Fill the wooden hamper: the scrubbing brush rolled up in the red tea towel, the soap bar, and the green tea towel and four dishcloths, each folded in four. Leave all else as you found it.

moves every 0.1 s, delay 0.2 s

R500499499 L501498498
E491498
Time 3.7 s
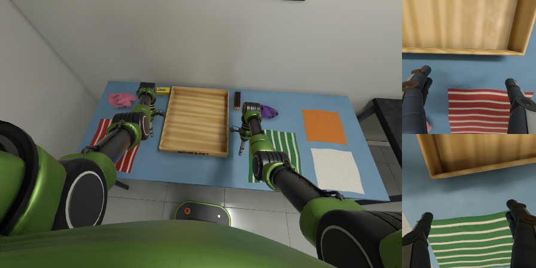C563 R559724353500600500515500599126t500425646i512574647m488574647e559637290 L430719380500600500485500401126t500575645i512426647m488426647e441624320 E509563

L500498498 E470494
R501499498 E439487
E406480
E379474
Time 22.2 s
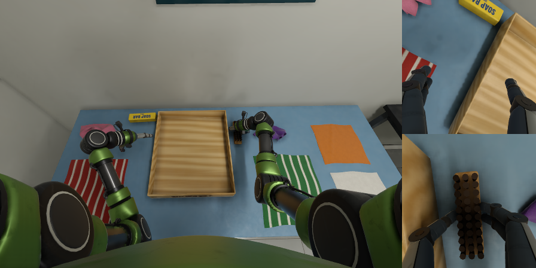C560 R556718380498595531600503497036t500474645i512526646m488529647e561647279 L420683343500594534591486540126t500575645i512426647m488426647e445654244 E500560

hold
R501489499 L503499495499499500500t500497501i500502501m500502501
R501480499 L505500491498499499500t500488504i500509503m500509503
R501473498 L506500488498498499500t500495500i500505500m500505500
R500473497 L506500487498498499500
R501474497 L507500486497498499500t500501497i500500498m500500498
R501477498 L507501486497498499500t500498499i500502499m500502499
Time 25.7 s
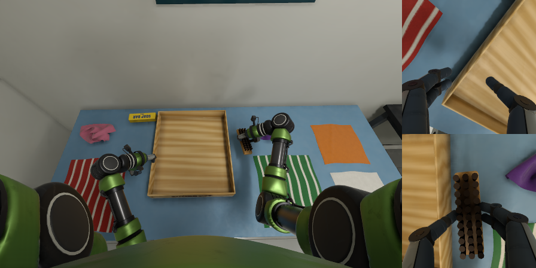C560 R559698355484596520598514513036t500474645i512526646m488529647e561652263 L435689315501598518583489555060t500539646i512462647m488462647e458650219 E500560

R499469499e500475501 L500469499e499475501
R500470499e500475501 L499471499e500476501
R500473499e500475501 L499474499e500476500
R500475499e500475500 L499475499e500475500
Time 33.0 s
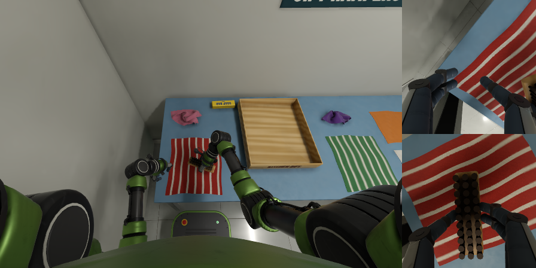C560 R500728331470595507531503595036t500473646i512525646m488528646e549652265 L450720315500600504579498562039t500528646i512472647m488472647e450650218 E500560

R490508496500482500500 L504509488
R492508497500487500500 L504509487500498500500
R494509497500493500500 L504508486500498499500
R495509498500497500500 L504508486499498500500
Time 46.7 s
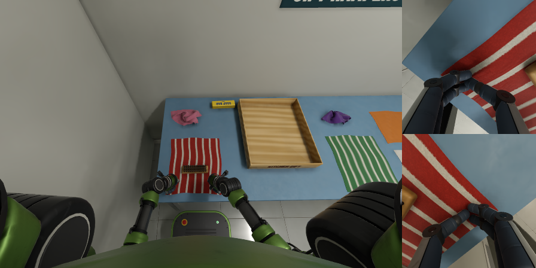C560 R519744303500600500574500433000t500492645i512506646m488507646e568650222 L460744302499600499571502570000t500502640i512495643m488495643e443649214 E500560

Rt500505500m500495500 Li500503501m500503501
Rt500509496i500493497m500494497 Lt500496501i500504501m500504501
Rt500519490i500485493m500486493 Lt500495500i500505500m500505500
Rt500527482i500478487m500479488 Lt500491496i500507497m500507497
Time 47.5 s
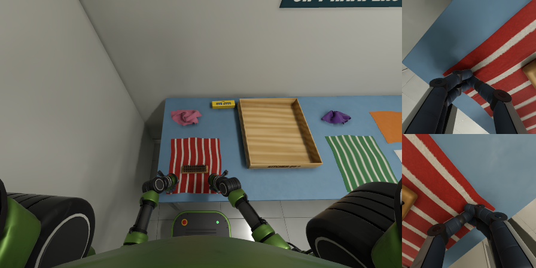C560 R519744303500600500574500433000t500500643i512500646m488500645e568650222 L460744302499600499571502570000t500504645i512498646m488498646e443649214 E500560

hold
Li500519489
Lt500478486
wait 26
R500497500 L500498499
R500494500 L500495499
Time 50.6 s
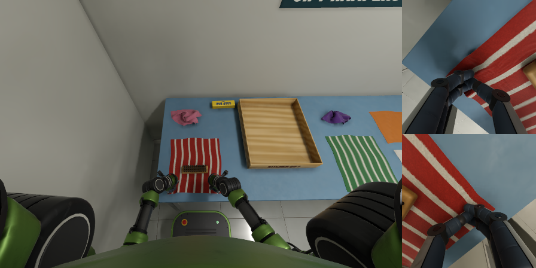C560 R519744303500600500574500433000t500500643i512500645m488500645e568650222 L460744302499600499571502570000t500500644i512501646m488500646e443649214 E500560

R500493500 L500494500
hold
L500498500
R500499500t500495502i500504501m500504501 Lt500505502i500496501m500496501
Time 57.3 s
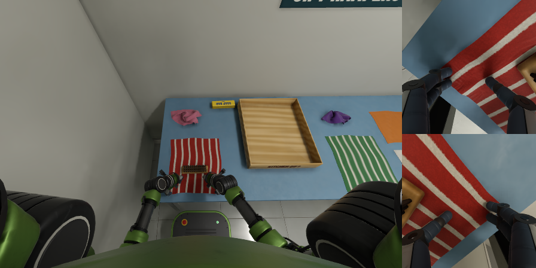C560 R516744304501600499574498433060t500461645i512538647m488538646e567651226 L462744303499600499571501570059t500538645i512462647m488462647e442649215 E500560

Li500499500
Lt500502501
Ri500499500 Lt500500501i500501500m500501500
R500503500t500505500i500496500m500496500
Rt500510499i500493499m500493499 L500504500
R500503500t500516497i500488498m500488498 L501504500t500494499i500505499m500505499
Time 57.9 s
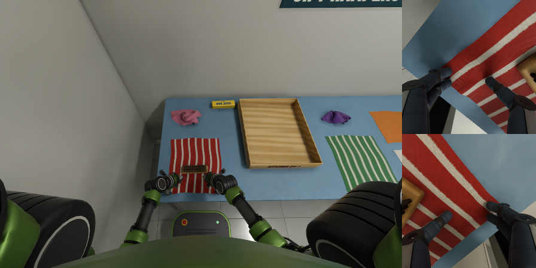C560 R516744305501600499574498433060t500461645i512538646m488538646e567651226 L463744304499600499571501570059t500538645i512462647m488462647e442649215 E500560

R500503500t500518496i500486498m500486498 Lt500487498i500510499m500510499
R499502500t500511498i500490499m500491499 L501503500499500501500t500480495i500515497m500515497
Rt500506499i500495500m500495500 L500503501t500481496i500514498m500514498
R500501500t500501501i500501501m500501501 Lt500488498i500508499m500508499
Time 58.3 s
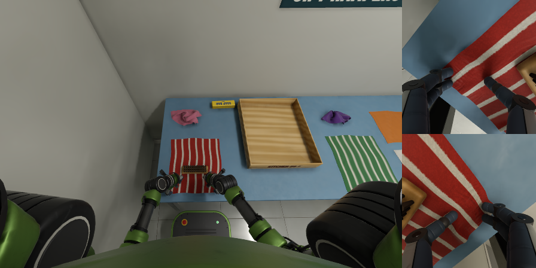C560 R516744305501600499574498433037t500473643i512528645m488527645e567651226 L463744304499600499571501570051t500534645i512466646m488466646e442649215 E500560

Rt500494502i500506502m500506502 L500501501
Rt500489502i500509502m500509502 Lt500504502i500498501m500499501
R500502500t500491502i500507502m500507502 L502501501t500509503i500495502m500495502
R500502500t500492501i500506501m500506501 Lt500513503i500491502m500491502
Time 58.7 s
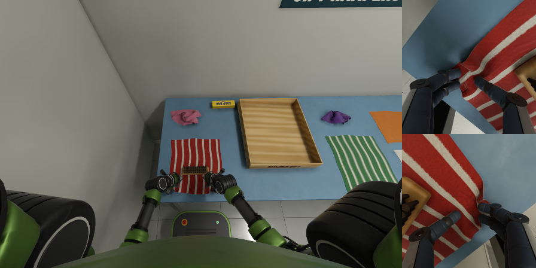C560 R515744305501600499574498433031t500476644i512525645m488524645e567651226 L463744304498600498571502570023t500518642i512478644m488478644e441649216 E500560

R499503500t500496501i500504501m500504501 L501501501i500493502m500493502
R499503500t500496501 L501502501t500510502i500493502m500493502
Rt500498501i500502501m500502501
R500503500t500506499i500495499m500495499 L501503500t500506501
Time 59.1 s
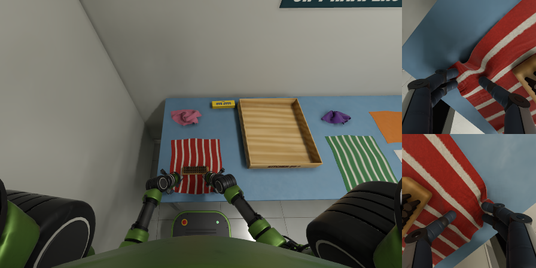C560 R515744306501600499574498433045t500468645i512530646m488530646e566652227 L463744305498600499571502570037t500527644i512472646m488472646e441650216 E500560

R499503501t500514497i500488498m500488498 L501503500t500502501i500499501m500499501
Rt500524492i500481495m500481495 Lt500495499i500504499m500504499
Rt500523492i500481495m500481495 L501503500t500487497i500510498m500510498
R499501501t500512497i500489498m500489498 L501503500t500479493i500517495m500517495
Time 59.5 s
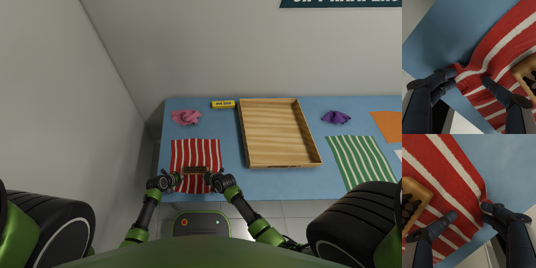C560 R515744306501600499574498433037t500473644i512527645m488527646e566652227 L464744305498600499571502570044t500531645i512470647m488470647e441650217 E500560

R499500501t500502501i500496500m500497500 L501503501t500479492i500518495m500518495
R499500501t500494504i500503503m500504503 Lt500488497i500511498m500511498
R499500500t500488505i500509503m500509503 L501500500t500498501i500504500m500504500
R499500500t500484505i500513504m500513504 L501499500t500505504i500497502m500497502
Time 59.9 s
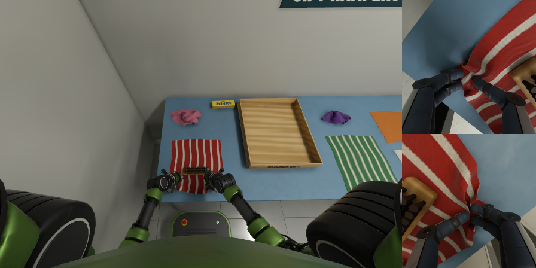C560 R515745306501600499574498433001t500492639i512511642m488510642e566652227 L464744305498600498571502570010t500512639i512485643m488485643e441650217 E500560

Rt500488504 Lt500512505i500491503m500491503
R500501500t500490503i500510503m500509503 L501500501t500515505i500488504m500488504
R500502500500500500500 Lt500512504
R499503500t500494502m500504501 L501502501t500510503i500492502m500492502
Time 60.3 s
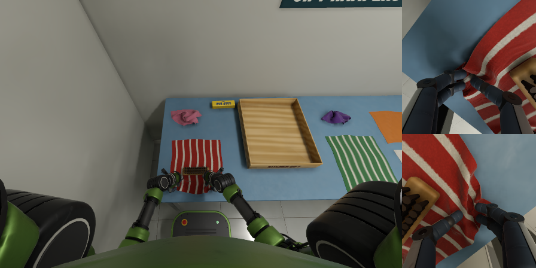C560 R514744307501600499574498433024t500479644i512520646m488521646e566652228 L464744305498600499571502570010t500513642i512486644m488486644e441650218 E500560

Lt500509503i500493502m500493502
L501503500t500509503
Ri500501501 Lt500510503i500494502
Lt500510503m500495502
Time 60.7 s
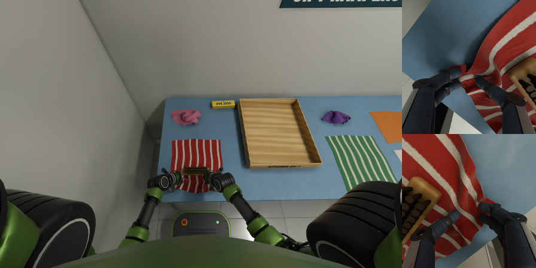C560 R514744307501600499574499433033t500475646i512525647m488525647e566652228 L465744306498600499571502570025t500520644i512478646m488478646e441650218 E500560

Rm500500501 Lt500510502
Rt500498501i500500501 Lt500511502
Ri500499500m500499500 Lt500511502
R500504499499500499500
R500504500498500499500 L500504500498500501500t500511502
R500504500498500498500t500499501m500499500 Li500497501
R501504499498500498500t500501500i500498500 L500504500498500502500t500505501i500499500m500499500
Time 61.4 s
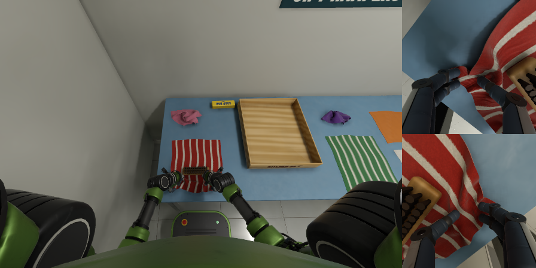C560 R513744307502600499574498433032t500475646i512524647m488524647e566652229 L465744306498600499571502570029t500523645i512476647m488477647e441650218 E500560

R501504499498500498500t500505499i500495499m500495499 Lt500496499i500505498m500505498
Rt500509497i500492498m500493498 Lt500490497i500510497m500510497
Rm500493498 Lt500484495i500513496m500513496
Rt500504499m500497499 L500503499t500487496i500511497m500510497
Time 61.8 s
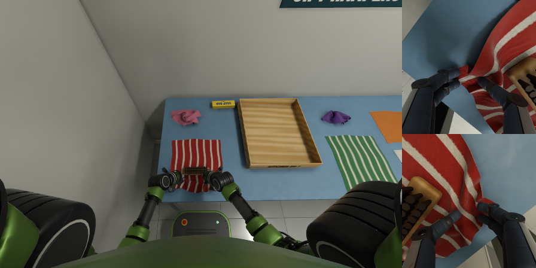C560 R513744307503600498574497433026t500478645i512521647m488522647e565652229 L465744306497600498571504570028t500523644i512477646m488478646e440650219 E500560

Rt500500501i500499500m500499500 Lt500494499i500505499m500505499
Rt500498502i500501501m500501501 Lt500501502i500501501m500501501
Lt500514505i500488504m500487504
Li500487504m500486504
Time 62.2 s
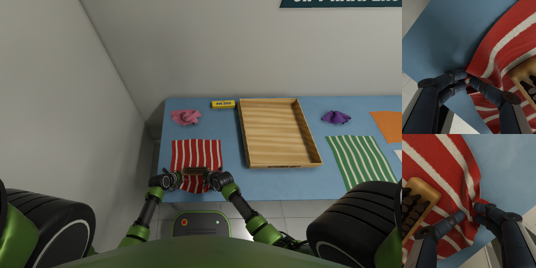C560 R514744307503600497574496433016t500484643i512517645m488517645e565652229 L465744306497600497571505570003t500509641i512488643m488489643e440650219 E500560

Rt500497501i500501500m500501500 Lt500513504i500487503m500486503
Rt500495501i500502500m500502500 Lt500511503i500491502m500493501
Ri500502501m500502501 Lt500510504i500494502m500502500
Rt500495502 Lt500502501i500502500m500505499
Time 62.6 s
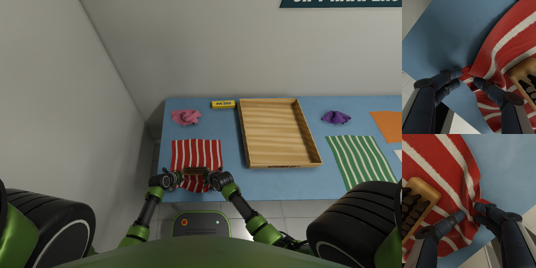C560 R514744307503600497574496433017t500484644i512518646m488518646e565652230 L465744306497600497571504570023t500517644i512479646m488476647e440650219 E500560

Rt500495502 Lt500492498i500512497m500510497
Rt500495502i500501500 Lt500502501i500505499m500503500
Rt500499501i500498500m500498500 Lt500500501i500503499m500502500
Rt500504499i500495498m500495498 Lt500496499i500505499m500505499
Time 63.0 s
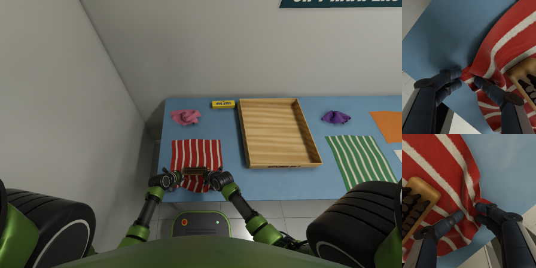C560 R513744307503600497574496433020t500482644i512519647m488519647e565652230 L465744306497600497571504570017t500515643i512482646m488482646e440650219 E500560

Rt500508498i500492498m500492498 Lt500493498i500508498m500508498
Rt500506498 Lt500495499i500505499m500506499
Rt500502500i500497500m500497500 Lt500499501m500502500
Rt500499501
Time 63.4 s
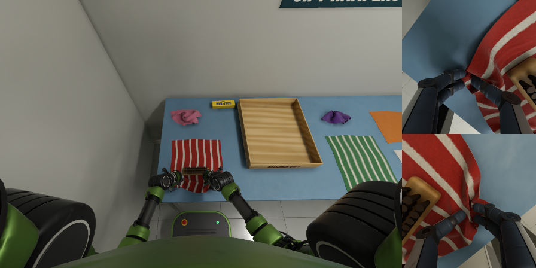C560 R514744307503600497574496433009t500487643i512514645m488514645e565652229 L465744306497600497571504570006t500510642i512487645m488487645e440650219 E500560

Rt500498502i500502501m500502501 Lt500504502i500498501m500498501
Rt500496502i500503501m500503501 Lt500506502i500497501m500497501
Rt500495502i500504501m500504501 Lt500508503i500497502m500497502
Rt500496502i500502501m500502501 Lt500507503m500498501
Rt500496502i500502501m500502501 Lt500506503i500499501
Rt500499501i500500501m500499500 Lt500506503
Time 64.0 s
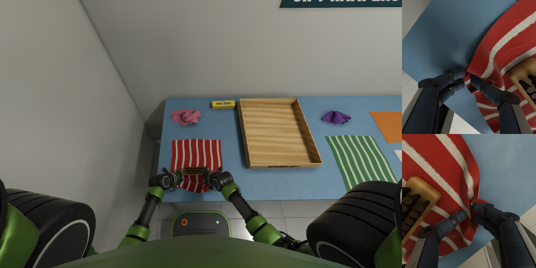C560 R514744307504600497574495433010t500487644i512514646m488514646e565652230 L465744306497600497571504570009t500512643i512485646m488486646e440650219 E500560

Rt500503499i500496499m500496499 Lt500507503
Rt500507498i500493498m500493498 Lt500505502i500501500
Rt500510496i500491497m500491497 Lt500499500i500504499m500504499
Rt500507497 Lt500495498i500507497m500507497
Rt500502500i500497500m500497500 Lt500493497i500508497m500508497
Rt500499501i500500501m500499501 Lt500495498
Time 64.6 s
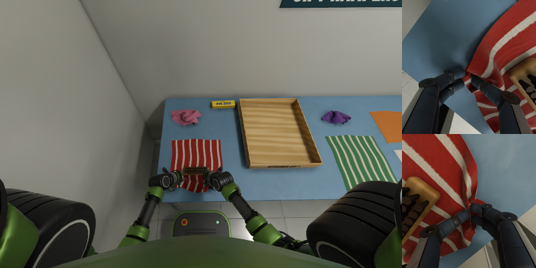C560 R514744307504600497574495433000t500493642i512509644m488509644e565652230 L465744306497600497571504570010t500512644i512486647m488485646e440650219 E500560

Rt500498502i500501501m500501501 Lt500499500i500502500m500502500
Lt500502502i500499501m500499501
Rt500498501 Lt500501501i500500501m500500501
Rt500496501i500502501m500502501 Lm500501500
Rt500496502i500503501m500503501 Lt500497499i500504499m500504499
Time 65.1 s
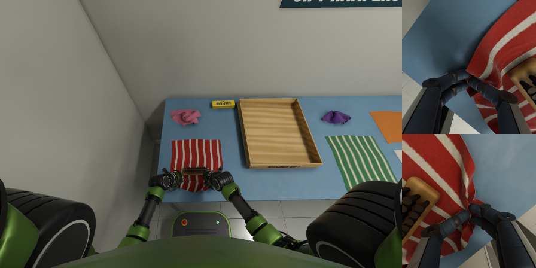C560 R514744307504600497574495433000t500492643i512509645m488509645e565652230 L465744306497600497571505570000t500507642i512492645m488491645e440650219 E500560

Rt500496502
Rt500499501i500500501m500500501 Lt500492497i500507497m500507497
Rt500504498i500495498m500495498 Li500507497m500506497
Rt500510495i500491496m500490496 Lm500505499
Rt500510495i500491496 Lt500496498i500506498m500503499
Rt500508497i500494498 Lt500497499i500505499m500502500
